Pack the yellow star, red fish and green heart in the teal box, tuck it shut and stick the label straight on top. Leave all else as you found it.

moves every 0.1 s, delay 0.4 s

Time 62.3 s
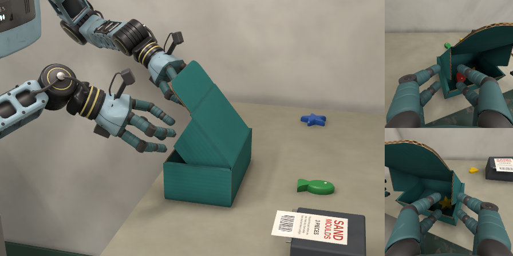C523 R486606502587547516511512401022t519481631i519519631m481519630r481481630e385590439 L504603554570550448447488416029t519523631i519477631m481477631r481522631e424582646

R493477530494474502500i500496500m500495500r500505500e531477484 L563493480502493517500
R495471535493474502500i500496500 L557507462499496519500
R497466538492474502500i500498500m500498500r500502500 L548517451496499521500
R499463540491473502500t500505498i500493498m500494498r500506498 L532525445494502522500
R501461541491473502500t500502499i500498499m500498499r500502499 L519529444493505523500
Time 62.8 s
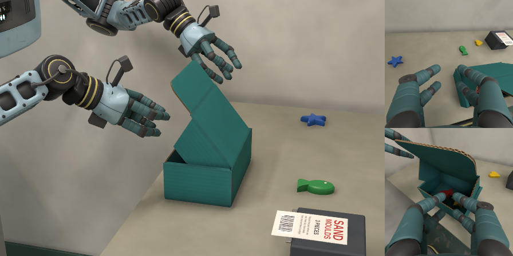C523 R482601511577551538541506409008t519489631i519514631m481513631r481487631e391582432 L524593560565565461457489410029t519523631i519477631m481477631r481522631e444579640

R504462538492473502500t500499500i500499500m500499500r500501500 L507532445491507524500
R507464533493473503500i500501501 L501533447491508524500
R510467526494472503500t500498501 L498534448490508524500
R514470520495472504500 L496534448490508523500
R516473515496473504500 L496534448490508523500
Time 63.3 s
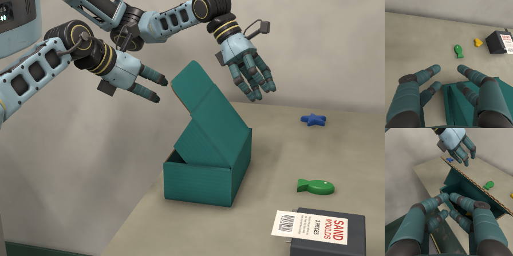C523 R482588526559559555569499428000t519492630i519509630m481508630r481491630e409575433 L538602541543578455461471413029t519523631i519477631m481477631r481522631e460582616

R517475511498475504500 L496534448490508523500
R515479508499478503500 L495534450491507522500
R512484506499483503500 L491534454492506520500
R507489504500489501500 L485530463495505514500
R502494503500494501500 L480525475497503508500
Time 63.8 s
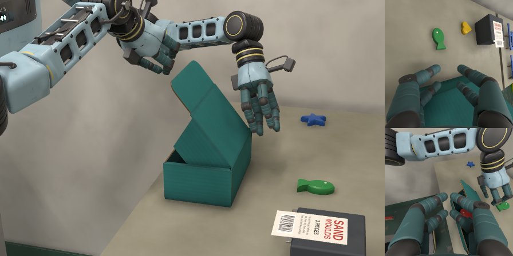C523 R487578534534566567590498456003t519490631i519510631m481509631r481491631e425566438 L537615522512580441465448422029t519523631i519477631m481477631r481523631e467579596

L483516486
L488509495
R499499501
hold
hold
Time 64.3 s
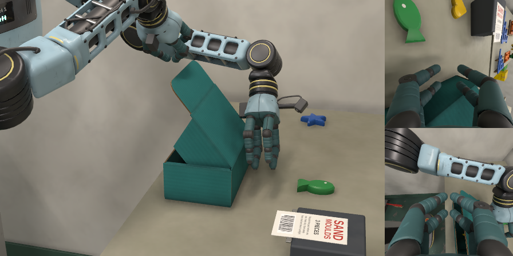C523 R490574536522567571596500470003t519490631i519510631m481509631r481491631e430563442 L533625508493576435471436429029t519523631i519477631m481477631r481523631e470571580

hold
hold
hold
hold
hold
hold
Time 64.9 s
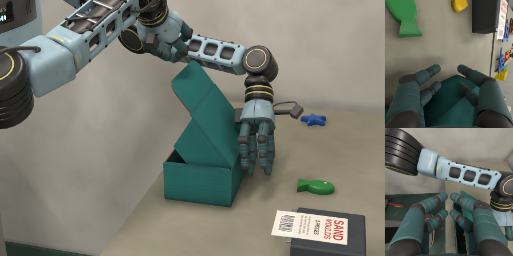C523 R490574536522567571596501471003t519490631i519510631m481509631r481491631e430563442 L532627507493576435471436429029t519523631i519477631m481477631r481523631e469573580

R502508500
R503516499
R500523501
R494525502499500499500e493508497
R489525503
R487525503
R487527503
R488528504m500502501
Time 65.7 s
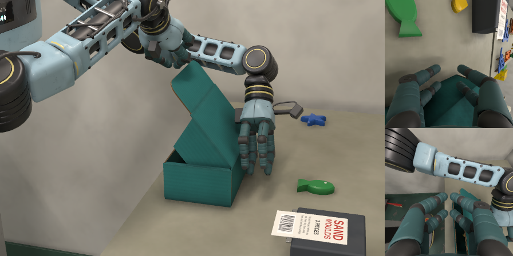C523 R490579536522567571596500471003t519490631i519510631m481509631r481491631e429565442 L532627507493576435471436429029t519523631i519477631m481477631r481523631e469573580

R490530503
R492532503m500507503 Lr500501500
R495533502m500510503
R496533501m500512504
R499531501m500513504
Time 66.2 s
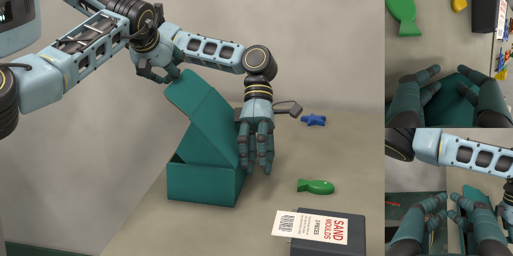C523 R485588537523567570595498470003t519490631i519510631m481503629r481489631e425569441 L532626507493576435471436429029t519523631i519477631m481477631r481522631e469572579

R501530500m500512503
R506529498
R510528497m500509502
R513525496m500506501 Lm500501501r500501501
R515521496
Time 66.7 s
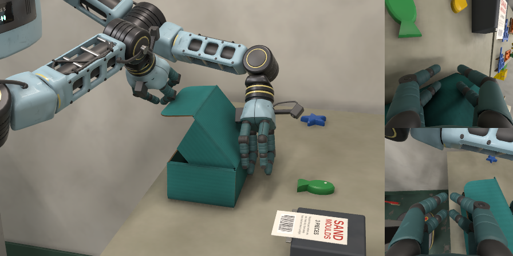C523 R483600538522567571595499470003t519490631i519510631m481509631r481490631e422574441 L532626507493576435471436429029t519523631i519477631m481477631r481523631e469572579

R517517495m500503501 L498499501
R518513495m500502500
R514508496m500501500
Rm500499500
R503501499m500498500 Lm500500499
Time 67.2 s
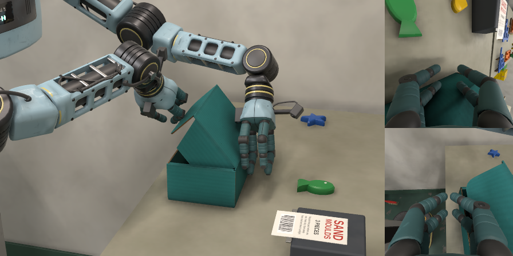C523 R488609536522567571596500471003t519490631i519510631m481515632r481490631e422576443 L532626507493576435471436429029t519523631i519477631m481477632r481523632e469572579

Rm500498499 Lr500500499
Rm500498499 Lm500499499
Rm500498499
L498498501
R500499500m500499500 L498490503
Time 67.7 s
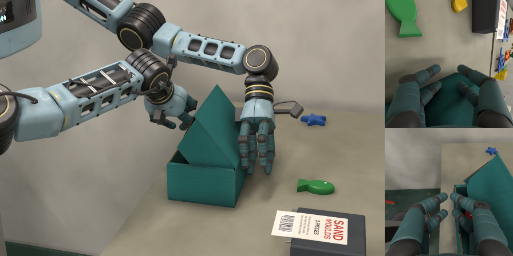C523 R492611535522567571596499471003t519490631i519510631m481511631r481490631e423577445 L532626507493576435471436429029t519523631i519477631m481477631r481523631e469572580

R500498500m500499500 L498481506
L498473507
R499497499 L497469507
L494467506e502501515
R500498499 L489465505e501503518
R500498500 L480463506
Rm500502500 L471460508m500501500
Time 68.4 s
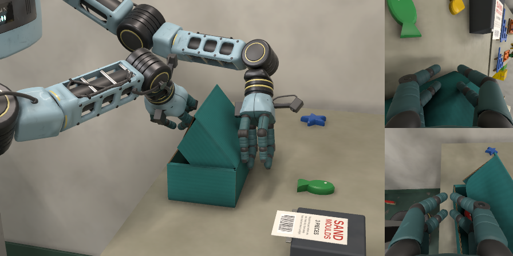C523 R492611535522567571596499470003t519490631i519510631m481509631r481490631e423576445 L532621509493576435471436429029t519523631i519477631m481477631r481523631e469574583

L466458510
R499499500 L465458510
L467464510
R499500500m500503501 L470473508
R497504500 L474487507m500500501
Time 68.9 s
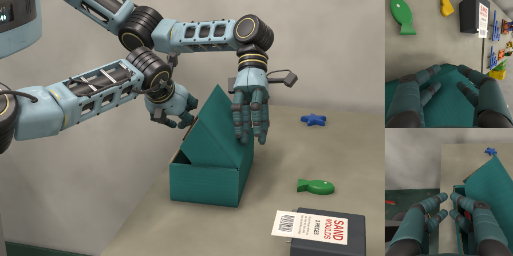C523 R492610535522567571596499471003t519490631i519510631m481508631r481490631e423576445 L526608511494576435471437428029t519523631i519477631m481477631r481523631e467578592

R496508501 L478499506
R494512502 L481509505m500499501
R493514502 L483513504
R493512502m500503501 L485516504m500497500
R495508501 L486516503
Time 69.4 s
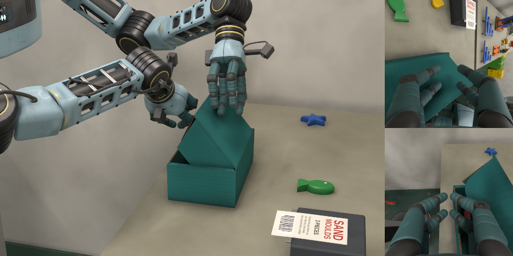C523 R492611535522567571596500470003t519490631i519510631m481509631r481490631e422576445 L515596514494576435471437428029t519523631i519477631m481478631r481523631e465582599

R495504501 L488515503m500496501
R495501501 L490513502m500494501
R492499502m500503500 L492511502m500493502
R490497502e499497496 L494510501m500491502
R490496502i500502501
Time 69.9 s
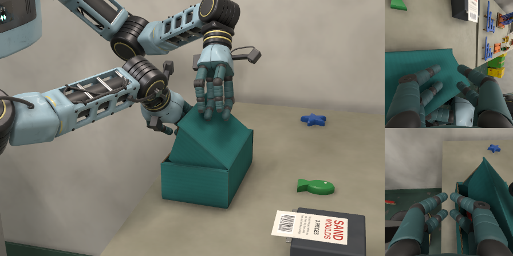C523 R490615536522567571595500470003t519490631i519510631m481509631r481490631e421578445 L510601515494576435471436429029t519523631i519477631m481481630r481523631e461585602

R491496502 Lm500489502
hold
R496499501 Lm500488503
Lm500488503
Lm500488503
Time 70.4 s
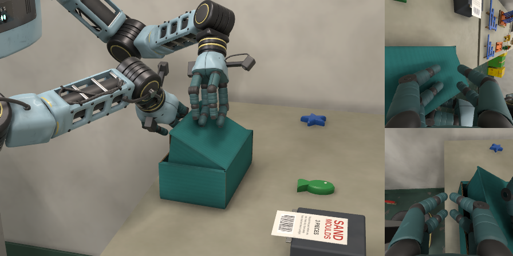C523 R487615536523567571595499470003t519490631i519509631m481509631r481490631e420578443 L508604516493576435471436429029t519523631i519477631m481481630r481523631e459587603

Lm500488502
Lm500488502
R498499499m500500501 L499502501
R493495495m500499500 L496505502
R488491491 L493509502
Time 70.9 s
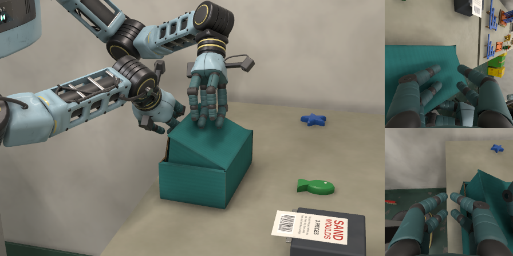C523 R485615537522567571596499470003t519490631i519510631m481511631r481490631e420578443 L507604516493576435471436429029t519523631i519477631m481478631r481523631e459587603

R482488487 L491512503
R480487486m500499500 L491514503
R479486484 L493516502m500493501
R480486485m500499500 L494517502m500494501
R485490489 L496517501m500496500
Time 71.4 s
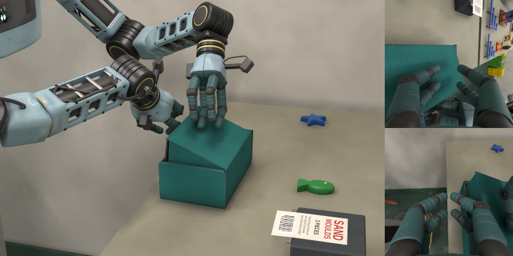C523 R484614535522567571596499471003t519490631i519510631m481511632r481490631e417577440 L506605516493576435471436429029t519523631i519477631m481474632r481523631e458588604

L496516501m500497500
L497515501m500498500
L498513501m500499500
L499510501m500499500
L499508500m500499500
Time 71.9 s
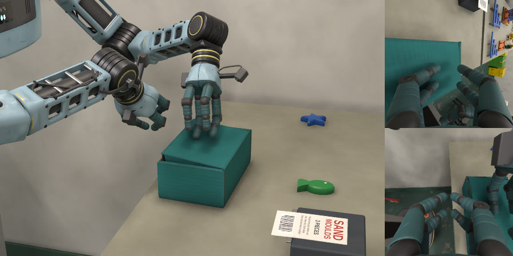C523 R477609529522567571596499471003t519490631i519510631m481510632r481490631e412575434 L504611517493576435471436429029t519523631i519477631m481472632r481523631e455590605

hold
Lm500496502
Lm500494503
Lm500493503
Lm500491503
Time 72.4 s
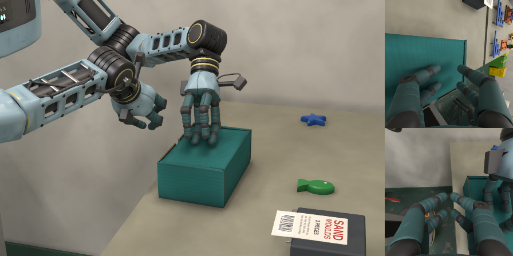C523 R476609529522567571596499471003t519490631i519510631m481510631r481490631e412575434 L504615517493576435471436429029t519523631i519477631m481478630r481523631e454591605

hold
L498500499m500490503
L498492499m500489503
L499481501500500499500t500504500i500496500m500484503r500504500
L502472510502501497500m500483502
R500499499t500499500r500499500 L507467522505502493500t500506500i500494500m500486500r500505500
R505499491497500499500 L512472537508503489500t500509500i500490500m500494499r500509500
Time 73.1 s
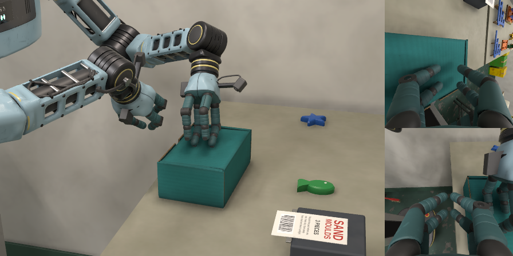C523 R476609529522567571596499471003t519490631i519510631m481510631r481490631e412575434 L504615517493576435471436428029t519523631i519477631m481480630r481523631e454591605

R512500481494501498500t500498500i500502500m500502500r500498500 L517481548511505486500t500507500i500493500m500501498r500506500
R522501467489502496500 L520488555514506484500t500513500i500487500m500495499r500513500
R530501456485504495500t500497500i500503500m500503500r500497500 L522491557515506483500t500506500i500493500m500499499r500507500
R535502447482504494500t500498500r500498500 L522493558515506482500t500515500i500484500m500487500r500516500e503481536
R538502442481505493500t500497500i500503500m500503500r500497500 L521494558515506482500t500504500i500494500m500496500r500506500
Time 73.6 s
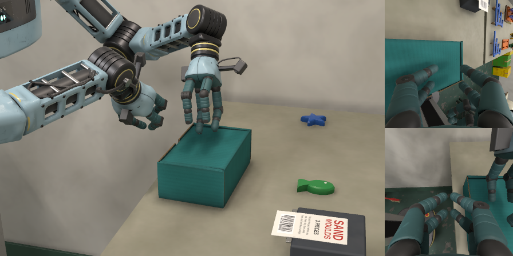C523 R477609528522568570596499471004t519490631i519510631m481510631r481490631e412574434 L506606524498580439465443426045t519531631i519470631m481463632r481530631e457587610

R539502441480505493500 L521494559515506482500t500515500i500485500m500485500r500515500
R540502440479505493500t500497500i500503500m500503500r500497500 L521494559516506482500t500505500i500495500m500494500r500506500
R540502440479505493500 L520494557515506482500t500516500i500484500m500484500r500516500
R540502440479505493500t500497500i500503500m500503500r500497500e512485499 L519494554514506483500t500505500i500494500m500494500r500506500
R540502440479505492500e512486500 L516495546512505486500t500514500i500485500m500485500r500515500
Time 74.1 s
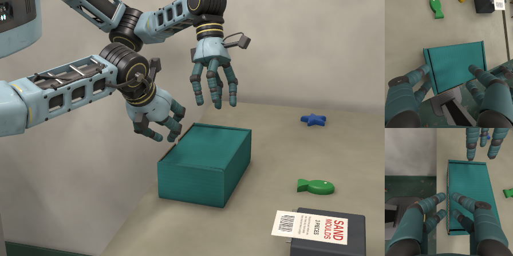C523 R490610510530578555594486468011t519486631i519513631m481513632r481486631e414568431 L515603546513588455449467421073t519545631i519456631m481456631r481544631e457581624

R540502440478505492500t500497500i500504500m500504500r500497500e513487502 L512496536510504489500i500490499m500490499
R540502440478505492500e513489504 L508497523
R540503440478505492500t500497500i500504500m500504500r500497500
R540503439479505492500
R539503440479505493500t500497500i500503500m500503500r500497500 Li500499500m500499500
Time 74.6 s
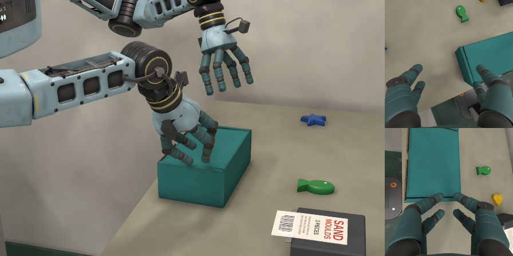C523 R506611487541586531590469468018t519482631i519517632m481517632r481483631e418563431 L522601567530591470439494421105t519561632i519440632m481440632r481560632e454575636

R539502441480505493500
R537503444481505493500t500498500r500497500
R531502453484504494500r500498500
R523502464487503495500
R514501477
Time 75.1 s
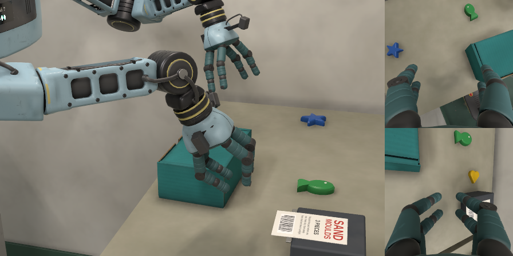C523 R522612464550587504584453474027t519479631i519521632m481521632r481479631e423560434 L524601571533591473437500422112t519566631i519434631m481434631r481566631e454574637

hold
hold
R500499499499500499500
hold
hold
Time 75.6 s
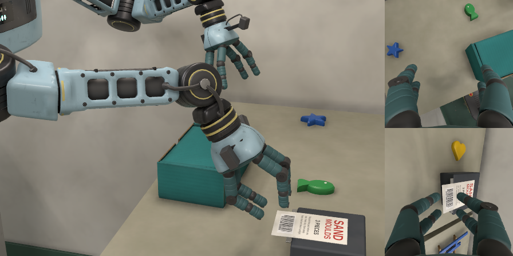C523 R532613448555583487580444479029t519477631i519522632m481522632r481477631e428559437 L524601571533591473437500422112t519566631i519434631m481434631r481566631e453574637

hold
hold
hold
L499500499
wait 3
R500507500
R501514500 L499499500
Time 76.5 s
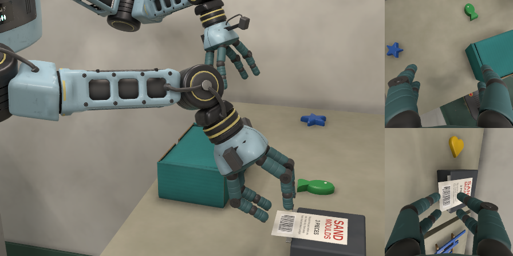C523 R533613447556582486579443480029t519477631i519522632m481522632r481477631e428559437 L524601571533591473437500422112t519566631i519434631m481434631r481566631e454574637

R503519500500501500500
R504520499
R506516498
R508511498
R510505497
R511500497t500505500i500494500m500494500r500505500
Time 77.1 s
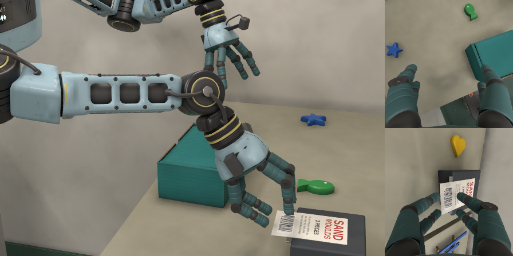C523 R534617447556582486579443480029t519477631i519522632m481522632r481477631e429561440 L524601571533591473437500422112t519566631i519434631m481434631r481566631e454574637

R508495497
R504491499t500505500i500494500m500494500r500505500
R501488499t500505500i500494500m500493500r500505500
R499487500t500505500i500494500m500493500r500505500e502492498 L499499500
R499489500t500505500i500494500m500494500r500505500
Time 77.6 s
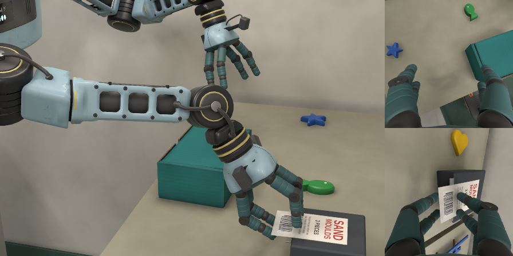C523 R538621446555582486579443479025t519479631i519520632m481520632r481479631e432562444 L524601571533591473437500422112t519566631i519434631m481434631r481566631e454574637

Rt500505500i500494500m500493500r500505500
Rt500505500i500494500m500493500r500505500
Rt500505500i500494500r500505500
Rt500505500i500495499m500496499r500505500
Rt500506500r500505500
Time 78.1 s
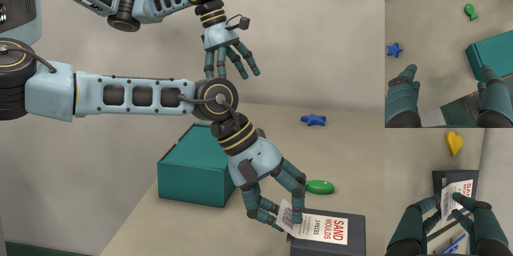C523 R539617446556582485579442479009t519487631i519512632m481511632r481486631e433559443 L524601571533591473437500422112t519566631i519434631m481434631r481566631e454574637

Rr500505500
Rt500504497i500491496m500491496r500507497
Rt500508495i500483492m500483492r500513493
R499498500t500512493i500477487m500477487r500518489
R499490500t500512494i500480489
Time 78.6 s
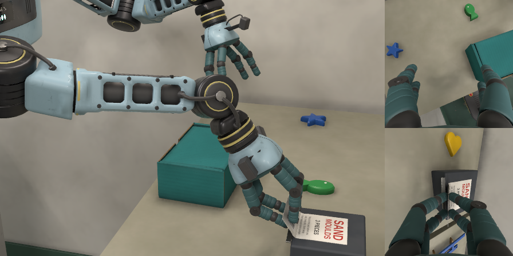C523 R538617446556582485579443479000t519493632i519507632m481506632r481492632e433559443 L524601571533591473437500422112t519566631i519434631m481434631r481566631e454574637

R500480499m500480488
R501470499m500480489
R501463499
R502460499
R502459499
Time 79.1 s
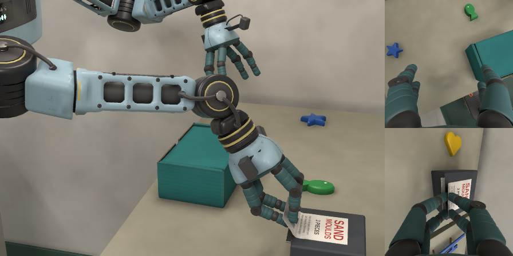C523 R539616446556582485579443479000t519494631i519505631m481504631r481493631e433559443 L524601571533591473437500422112t519566631i519434631m481434631r481566631e454574637

R502463499
R501468499
R500479500
R500487500
hold
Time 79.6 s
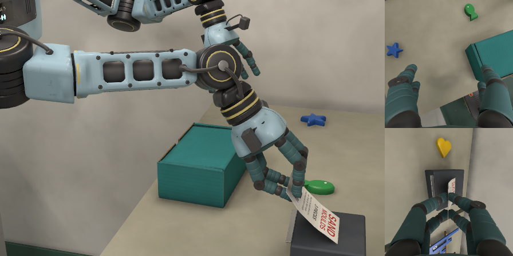C523 R540602446556582485579443479000t519494631i519505631m481504631r481493631e433553441 L524601571533591473437500422112t519566631i519434631m481434631r481566631e454574637

hold
hold
hold
R493500511499500499500
R488501524
